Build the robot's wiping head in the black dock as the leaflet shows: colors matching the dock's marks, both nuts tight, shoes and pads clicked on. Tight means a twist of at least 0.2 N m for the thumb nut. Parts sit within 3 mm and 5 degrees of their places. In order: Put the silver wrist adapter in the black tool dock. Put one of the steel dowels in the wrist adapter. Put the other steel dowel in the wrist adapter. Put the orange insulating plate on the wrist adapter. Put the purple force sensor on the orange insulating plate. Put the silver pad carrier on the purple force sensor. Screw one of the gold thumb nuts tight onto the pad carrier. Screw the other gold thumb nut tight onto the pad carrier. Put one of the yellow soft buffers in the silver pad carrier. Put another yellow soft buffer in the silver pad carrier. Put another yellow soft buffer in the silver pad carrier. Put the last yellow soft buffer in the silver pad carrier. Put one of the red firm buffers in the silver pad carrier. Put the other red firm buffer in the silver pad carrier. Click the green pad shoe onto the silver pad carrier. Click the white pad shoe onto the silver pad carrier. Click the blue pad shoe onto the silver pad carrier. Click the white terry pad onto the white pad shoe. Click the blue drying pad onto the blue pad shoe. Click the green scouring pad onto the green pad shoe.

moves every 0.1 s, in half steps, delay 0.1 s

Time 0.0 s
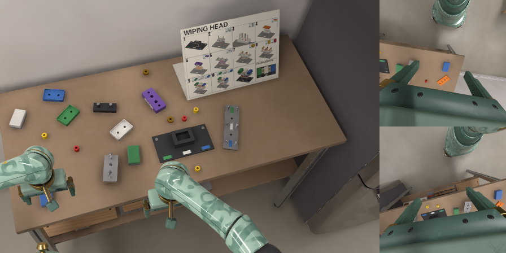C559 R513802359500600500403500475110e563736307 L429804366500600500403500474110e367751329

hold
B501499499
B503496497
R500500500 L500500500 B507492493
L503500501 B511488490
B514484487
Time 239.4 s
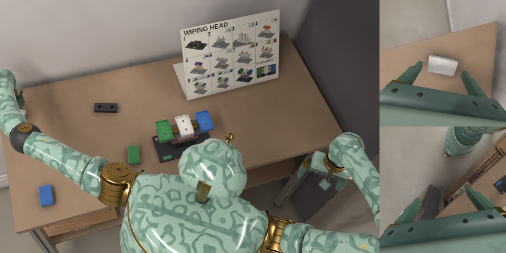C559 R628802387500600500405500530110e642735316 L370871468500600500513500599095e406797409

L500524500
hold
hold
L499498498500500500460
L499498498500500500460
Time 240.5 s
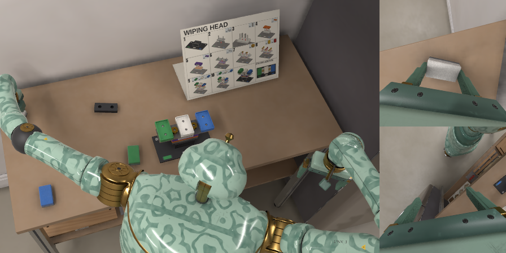C559 R628802387500600500405500530110e642735316 L370874468500600500513500599072e407798409

hold
hold
L500500500
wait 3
L513474499
L529450497500498500500
L564442493500496500500
L598450491499494498500
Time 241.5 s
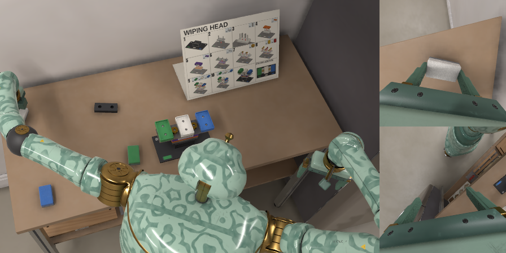C559 R628802387500600500405500530110e642735316 L376866468499600500511500599072e403793403

L618458489499492498500
L625464488499490498500
L628470487499490498500
L628470487498490496500
L627470487498490496500
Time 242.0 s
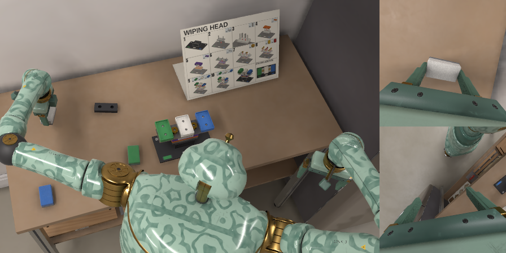C559 R628802387500600500405500530110e642735316 L408857465499600501503499600072e400787394

L627470489497490499500
L627472489497490499500
L627470489499488498500
L627470489499488498500
L627470489499488498500
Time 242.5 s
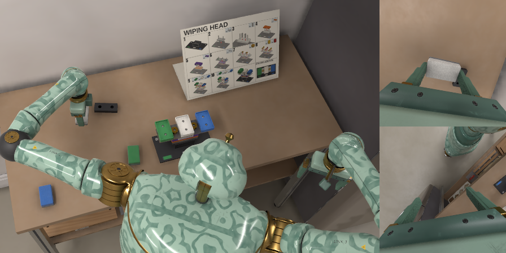C559 R628802387500600500405500530110e642735316 L440849462499600501493499600072e402790401

L627470489499488498500
L627470489499490498500e539524575
L625470488497490499500e548518580
L625470488497488499500e558514584
L625472488499488498500e567508585
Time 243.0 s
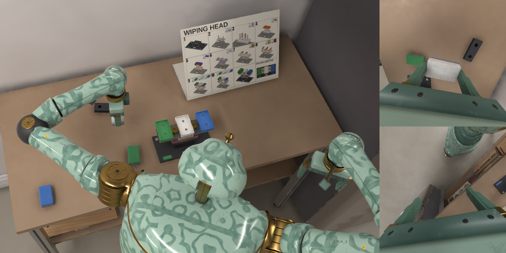C559 R628802387500600500405500530110e642735316 L473842460500600500483500598072e413796420

L625470488500490500500
L625468488500490500500
L625470488499490498500
L625472488499490498500
L625476488499490498500
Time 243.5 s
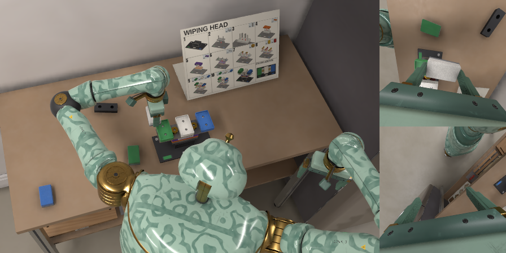C559 R628802387500600500405500530110e642735316 L505834457500600500474500596072e436793441

L621492490499492498500
L608512491501494497500e597508536
L573532494501494497500e567528520
L533544497
L506532500
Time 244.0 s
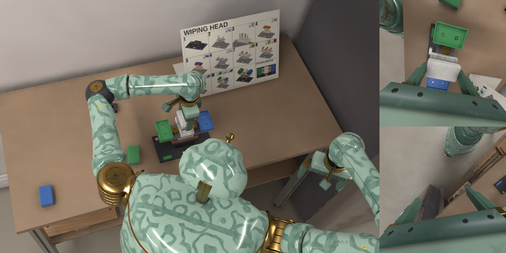C559 R628802387500600500405500530110e642735316 L528838455500600500468500595072e457794449

L499514498
hold
L500500500
hold
L497502503
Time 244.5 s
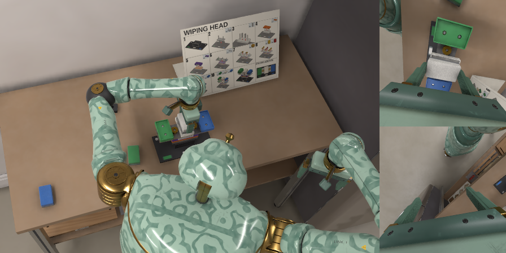C559 R628802387500600500405500530110e642735316 L528840455500600500468500595072e457796449

L498506505
L500508504502500499500
L501510502
L500510500
L499510498
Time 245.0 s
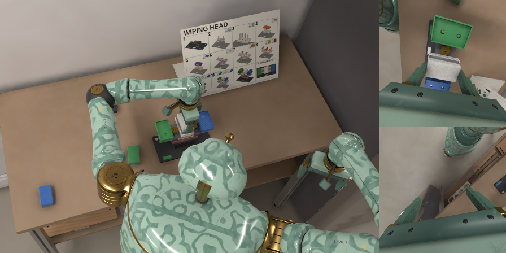C559 R628802387500600500405500530110e642735316 L528843456501600501468499595072e456798448

L499510498
L499512498
L500512500
L500512500
L500516500
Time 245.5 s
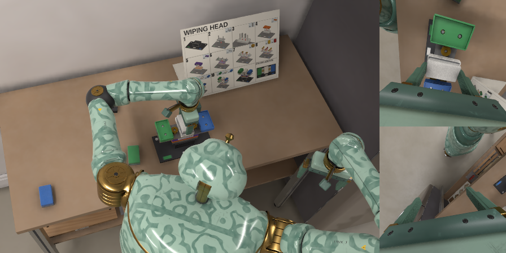C559 R628802387500600501405500530110e642735316 L527844456501600501468499595072e456799448

L500522500
L500524500
L501500502
hold
hold
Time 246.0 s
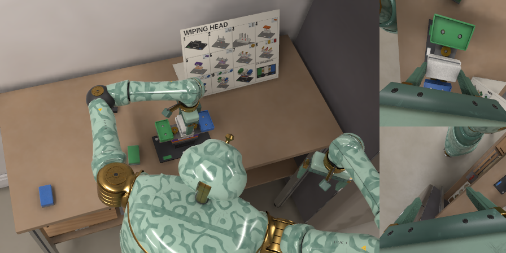C559 R628802387500600500405500530110e642735316 L527845456500600500468500595072e456799448

hold
hold
hold
L500500500500500500500
hold
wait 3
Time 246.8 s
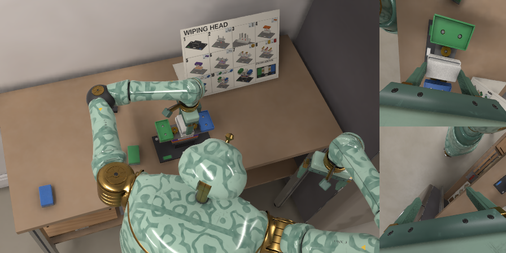C559 R628802387500600500405500530110e642735316 L527845456500600501468499595072e457798448

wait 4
L500500500500500500510
L500500500500500500509
hold
hold
L499484498499500498500
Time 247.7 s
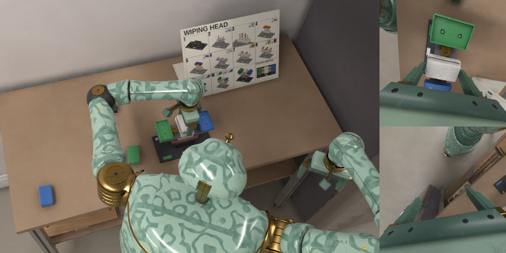C559 R628802387500600500405500530110e642735316 L528845456500600501468499595081e457799448

L497458497
L471450492
L427466480500502500500
L391490471499504498500
L376508466499506498500
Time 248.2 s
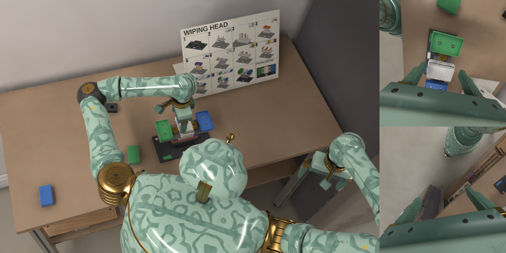C559 R628802387500600500405499530110e642735316 L512837452502600501470500595081e443793444

L376518466500508500500
L380522465499508503500
L380524465499508503500
L375524464498508501500
L375524464498508501500
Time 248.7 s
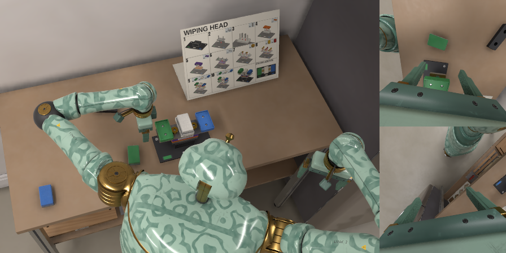C559 R628802387499600500405499530110e642735316 L484842444502600501477500597081e414795421

L378524465499508503500
L381522466501508502500
L379522467500508500500
L378522465498508501500
L378522465499508503500
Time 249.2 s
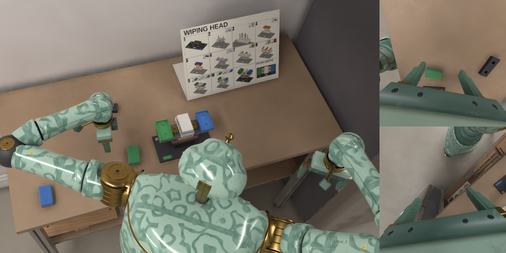C559 R628802387500600500405499530110e642735316 L452848435502600500484500599081e399785386

L378522465501508502500e495476381
L379522467501508502500e501488392
L381522468500508500500e506496409
L386520469500506500500e510500423
L402518471501504502500e510504444
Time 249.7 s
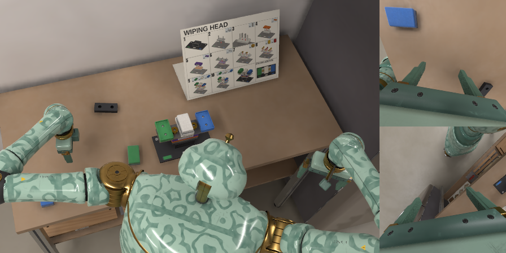C559 R628802387500600500405499530110e642735316 L421854426502600500490500600081e399782359

L426514478501504502500e508506460
L454508488e504504483
L479504496e502502495
hold
L500498500
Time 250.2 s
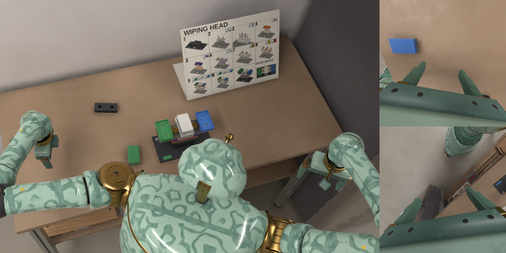C559 R628802387500600500405500530110e642736316 L410856423502600500492500600081e400783354

hold
hold
B500499501
B499495511
B499486528
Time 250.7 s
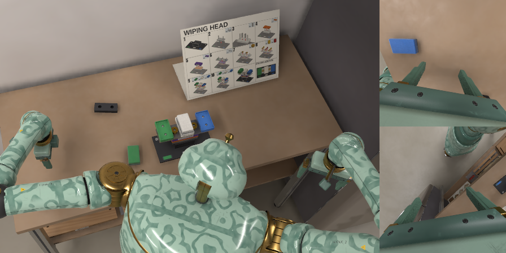C559 R628802389500600500404500528110e643736317 L409856420502600500490500599081e401782352

L501498497 B499477545
B499472555
B498473556
B498477547
B499485530
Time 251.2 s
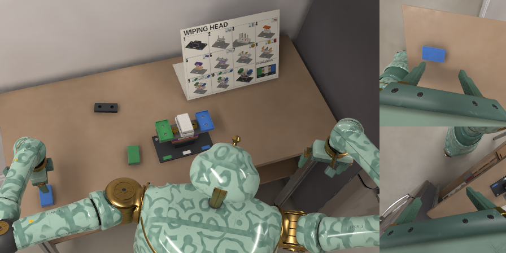C559 R630802400499600500401499512110e657736334 L409856396501600501474500596081e412782326

hold
hold
hold
hold
hold
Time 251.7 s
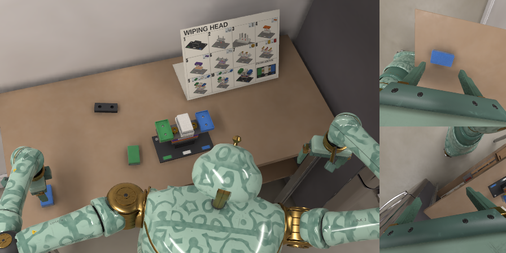C559 R630802402500600500400500509110e659736336 L409856393502600501471500596081e414782323

hold
hold
hold
hold
hold
L500518500500500500514
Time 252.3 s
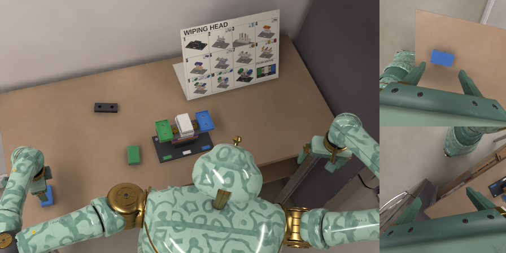C559 R630802402500600500400500509110e659736336 L409856393501600501472500596081e414782323

L500536500499500503500
L501540502
L501532502
L500518500
hold
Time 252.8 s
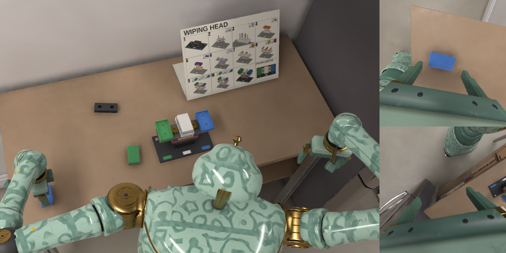C559 R630802402500600500400500509110e659736336 L409864393500600500471500596095e412784325

hold
hold
L498520496e499512503
L500540494e497518503
L498546494e496516506
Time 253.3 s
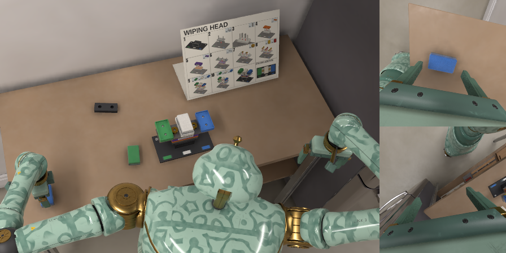C559 R630802402500600500400500509110e659736336 L409870392500600500472500596095e412786326

L499538498e496512506
L500522500
L500508500
hold
L501500497500502500460
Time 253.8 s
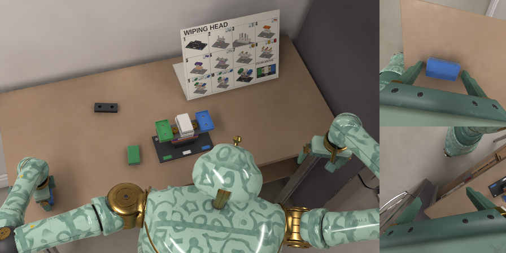C559 R630802402500600500400500509110e659736336 L409874392500600500472500596095e411788327

L502498499500502500460
L500498500500500500460
L500500500500500500490
L499500498500500500490
L500500500500500500490
L500498500
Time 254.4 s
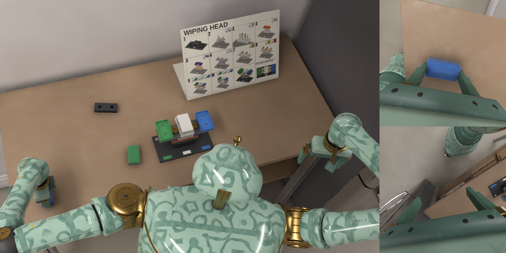C559 R630802402500600500400500509110e659736336 L409874392500600500472500596072e412788327

hold
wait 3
L503472501
L510442504
L537424517e503478501
L567424533e494482517
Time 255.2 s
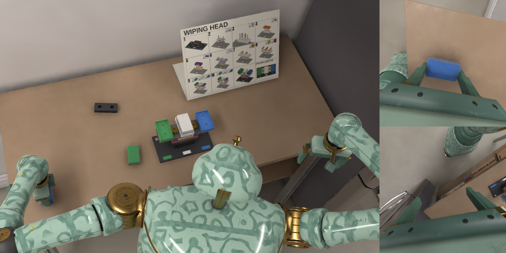C559 R630802402500600500400500509110e659736336 L411866393500600500472500596072e412784326

L592438547e484486545
L606456554500498500500e477494570
L614470557e474504590
L614474557e476514607
L614476557499500498500e482524620
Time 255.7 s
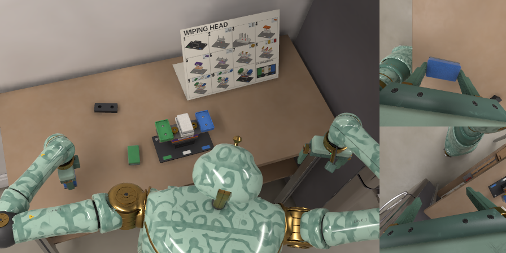C559 R630802402500600500400500509110e659735336 L439853407499600500471499596072e407784344

L614476557
L616478557499498498500
L614474557
L613476555e535540650
L611476556
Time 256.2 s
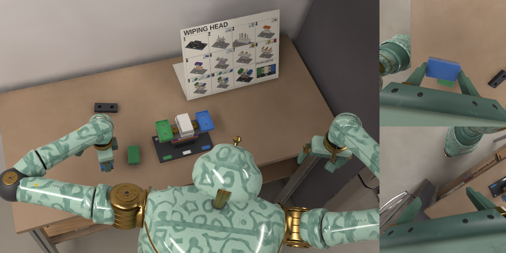C559 R630802402500600500400500509110e658736336 L468847422500600500470500595072e409794381

L612476558
L614476557
L614474557500498500500
L613474555
L613476555
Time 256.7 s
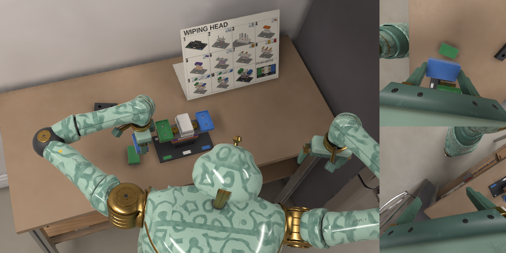C559 R630802402500600500400500509110e658736336 L494841436499600499469500595072e431795414

L613476555
L612476558
L611476556503498497500
L612478558
L612484558e616496537
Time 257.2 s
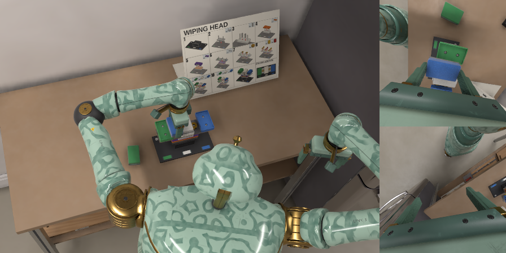C559 R630802402500600500400500509110e658735336 L524835451499600499469500595072e459790431

L606500554e615510527
L595518548
L561536533
L526546517
L504534505
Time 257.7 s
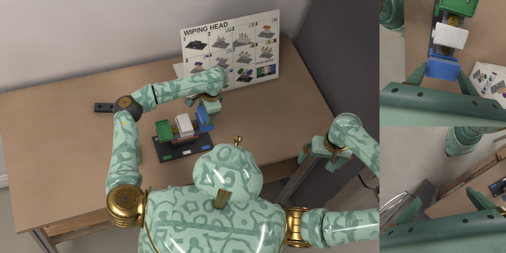C559 R630802402500600500400500509110e659735336 L546838462499600500468500595072e481795435

L498514501500498500500
L498500501
L498498501500500500500
hold
L497500499
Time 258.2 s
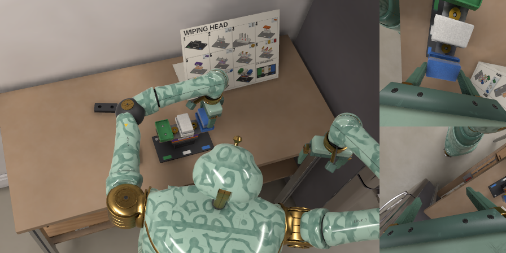C559 R630802402500600500400500509110e659735336 L546841463499600500468500595072e481796435

L497502499501500497500
L497504497502502495500
L497508497
L497510499
L500512500
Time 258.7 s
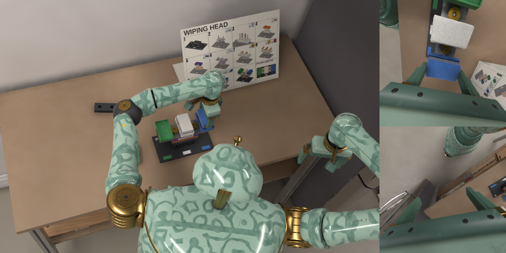C559 R630802402500600500400500509110e659735336 L546843462502600501469500595072e479798435

L502512499
L500512500
L500512500
L500516500
L500520500
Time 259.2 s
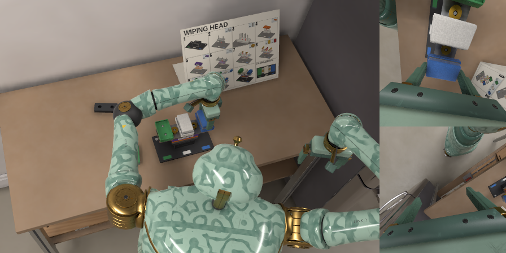C559 R630802402500600500400500509110e659735336 L546844462502600502469499595072e479799435

L497524499
L497526499
L499500503
L498500501
hold
